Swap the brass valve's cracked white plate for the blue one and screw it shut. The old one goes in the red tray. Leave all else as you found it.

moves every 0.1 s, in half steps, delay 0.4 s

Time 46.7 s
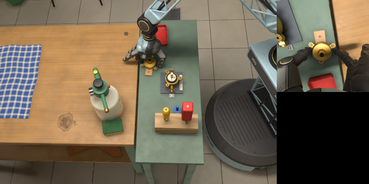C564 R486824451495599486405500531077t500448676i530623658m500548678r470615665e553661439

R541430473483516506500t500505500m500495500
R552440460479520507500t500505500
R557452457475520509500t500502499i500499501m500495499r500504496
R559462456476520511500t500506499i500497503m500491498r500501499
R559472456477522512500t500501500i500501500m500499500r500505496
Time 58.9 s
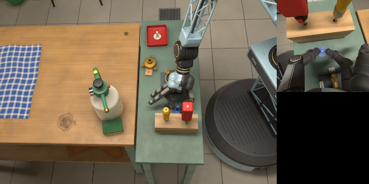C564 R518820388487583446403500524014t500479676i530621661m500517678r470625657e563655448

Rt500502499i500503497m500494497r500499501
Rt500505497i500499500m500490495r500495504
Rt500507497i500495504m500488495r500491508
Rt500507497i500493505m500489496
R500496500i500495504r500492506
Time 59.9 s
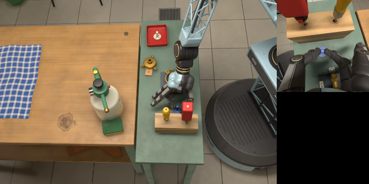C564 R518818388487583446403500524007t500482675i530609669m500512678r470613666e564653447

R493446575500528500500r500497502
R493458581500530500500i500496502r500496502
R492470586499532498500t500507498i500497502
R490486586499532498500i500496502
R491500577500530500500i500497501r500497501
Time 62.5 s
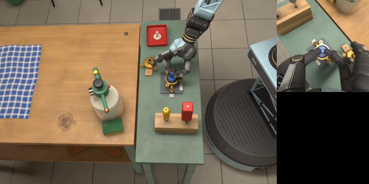C564 R514806424462583459425498566007t500482675i530596676m500512678r470596676e585643451

R500500500t500503499m500495498r500499500
Rt500500499m500499500r500501500
Rt500499500m500501500r500501500
Rt500499500
Rt500499500m500501500r500499500
Rt500499500m500501500
Rt500495500i500502499m500505500r500501499
R500498500t500491500i500515492m500510499r500515491
R500490500t500488500i500520489m500512500r500519489
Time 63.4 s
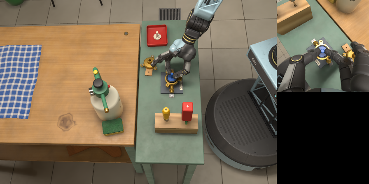C564 R514807424462583459425498566011t500481676i530596676m500515678r470596676e585643451

R500480500t500487500i500519488m500513500r500522486
R500470500t500487500i500514490m500513500r500516489
R498464501t500488500i500506495m500512500r500510492
R488464513503494497500t500488500i500509492m500512500
R477472525508490493500t500488500i500505495m500512500r500502498
R472486533511488490500t500487500i500504496m500512500r500504497
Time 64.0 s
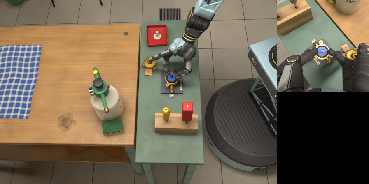C564 R514803424462583459425498566040t500467676i530616665m500530678r470619662e588641448

R468496537511486490500t500487500m500512500
R467500539511486490500t500487500m500512500r500503497
R467504539512486492500t500487500m500512500
R468508537514488491500t500489500m500511500
R468514537514488491500t500493500
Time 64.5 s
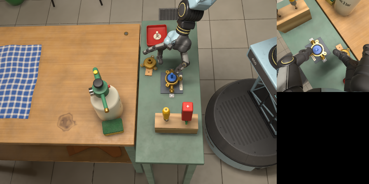C564 R508797431471588462419498559074t500450676i530624657m500547678r470623658e589639443

R467518537514486493500t500497500
R467520537514486493500
R467522537514486493500
R468526537514486493500
R470528536514488493500
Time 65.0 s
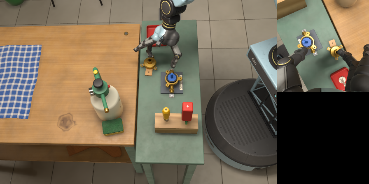C564 R499800442483594470412499548101t500436676i530624657m500561678r470625657e579644442

R472526533515488495500
R474524528513490495500
R478520523509492497500
R487514517508494499500
R493508511
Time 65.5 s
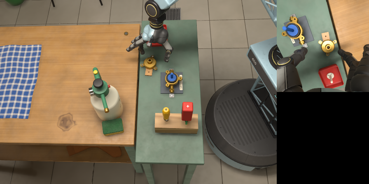C564 R491807452493598480407500536101t500436676i530624657m500561678r470625657e566651440

R495504504502498499500
R497502503502498499500
hold
R500500500
hold
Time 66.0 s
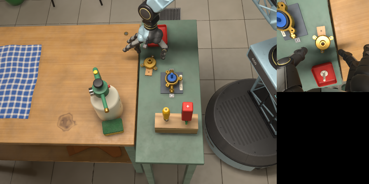C564 R488811456495599485405500531101t500436676i530624657m500561678r470625657e561654440

hold
hold
hold
hold
R497516492t500506500m500497500
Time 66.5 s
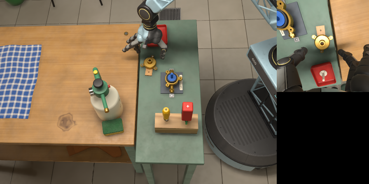C564 R487811456495599486405500531101t500436676i530624657m500561678r470625657e561654439

R494532483t500509500m500493500
R492544477t500512500m500490500
R493544479t500509500m500488500
R497540486t500506500m500488500
R498532494t500504500m500488500
R500518500t500506500m500488500
Rt500508500m500495500
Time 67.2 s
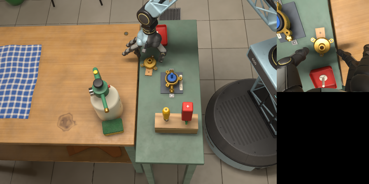C564 R486820452496599486405500531082t500446676i530624657m500552678r470625657e555659439

Rt500511500m500495500
Rt500501500r500499501
Rt500502499i500496504m500492498r500495504
Rt500504499i500493506m500486497r500493506
Ri500493506m500487497r500493506
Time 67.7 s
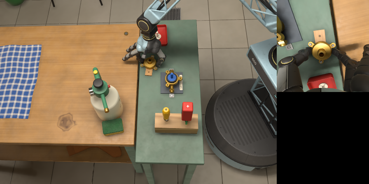C564 R486824452496599486405500531063t500453676i530624657m500540678r470625657e552661440

Rt500509499i500492506m500487498r500492506
Ri500492506r500492506
Ri500492506r500492506
Ri500492505r500492505
Ri500492505r500492505
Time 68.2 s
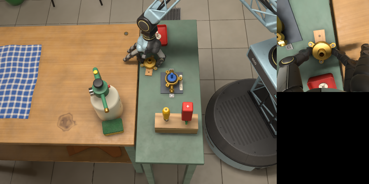C564 R486824452495599486405500531061t500453676i530617663m500537678r470617663e552661440

Ri500492505r500492505
Ri500492505r500492505
hold
hold
R502474499
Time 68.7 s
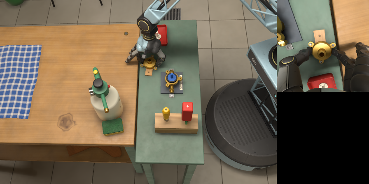C564 R486824452495599486405500531060t500453676i530606671m500537678r470606671e552661440

R503452497500504500500
R512440487500516500500
R520442478500526500500
R527448474500534500500
R529456473499538498500
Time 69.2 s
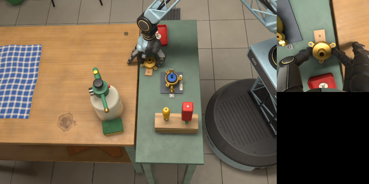C564 R486821452495599486405500531060t500453676i530600675m500537678r470599675e556658439

R530462470499538498500
R530464470500536500500
R530466470500536500500
R528470471499538498500
R526474472499538498500
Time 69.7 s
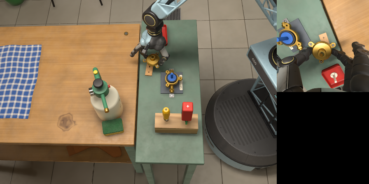C564 R492807446492599488418500557060t500454676i530600675m500537678r470599675e568648429

R528478471500538500500
R528482471500536500500
R530488470500536500500
R528492471500538500500
R528494471500538500500
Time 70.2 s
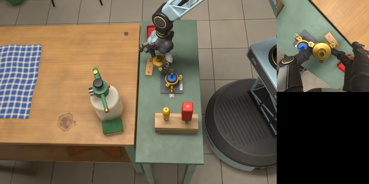C564 R500799437487599492447500585060t500454676i530599675m500537678r470599675e580641419

R528496471499536498500
R530500470499536498500
R528504471500536500500
R526512472500534500500
R516520484500522500500
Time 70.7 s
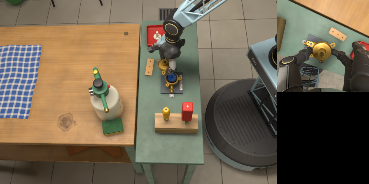C564 R507797430485599496476500597060t500454676i530599675m500537678r470599675e588638411

R506526494
R500522500
R500514500500500500500
hold
R500500500
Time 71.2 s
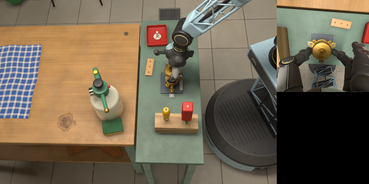C564 R513801424485599500504500600060t500454676i530599675m500537678r470599675e588638406

hold
hold
hold
hold
hold
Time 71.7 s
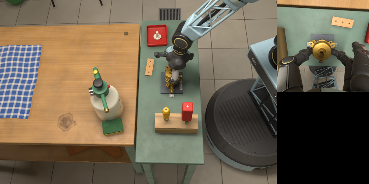C564 R513804424485599500504500600060t500454676i530599675m500537678r470599675e586639406

R503506501502500499500
R504512501
R503520501
R503524501
R502522499
R500516500
R500508500
R500504500
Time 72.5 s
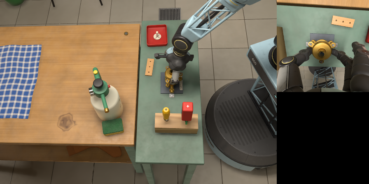C564 R514808424485599501504499600060t500454676i530599675m500537678r470599675e582641405

hold
hold
hold
hold
hold
